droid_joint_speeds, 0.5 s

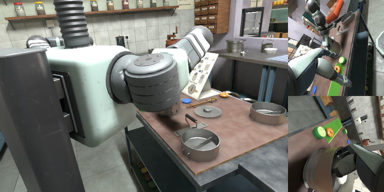R joints 102 0 59 80 33 11 -67, 554 92 869, 19 -13 -97, 57 82 0, 37, tips 13 5 105, 12 71 105, 6 37 53, -8 36 47. L joints 136 73 44 106 52 -33 -116, 438 309 967, 0 -2 -100, -38 93 -1, 81, tips 13 11 103, 20 -86 105, 5 -90 105, -8 -34 55. Torso joints 720. Base. Camera -219 -424 1268, 71 59 -37, 61 -79 -9

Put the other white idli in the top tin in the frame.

[0.03, 0.02, 0.05, 0.02, 0.05, -0.02, 0.00, 0.47, 0.000, -0.013, 0.000, 0.000, 0.014, 0.000, 0.000, 0.000, 0.000, 0.000, 0.000, 0.000, 0.00, 0.00, 0.00, 0.00, 0.00, 0.00, 0.00, 0.00, 0.000, 0.000, 0.000, 0.000, 0.000, 0.000, 0.000, 0.000, 0.000, 0.000, 0.000, 0.000, -0.001, 0.000, 0.000, 0.000]
